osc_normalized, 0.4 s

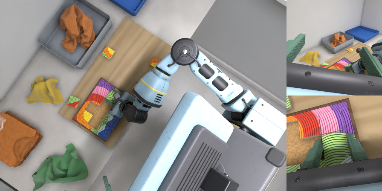R 569 -8 44, 71 1 -70, 2 -100 0, 49. L 419 242 400, 79 -61 -7, -61 -75 -25, 110. Base. Camera 417 -47 993, 3 -6 -100, -82 -58 1

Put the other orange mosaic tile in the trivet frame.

[0.002, -0.002, 0.019, 0.000, 0.000, 0.000, -0.09, 0.000, 0.000, 0.000, 0.000, 0.000, 0.000, -1.00, 0.000, 0.000, 0.000]
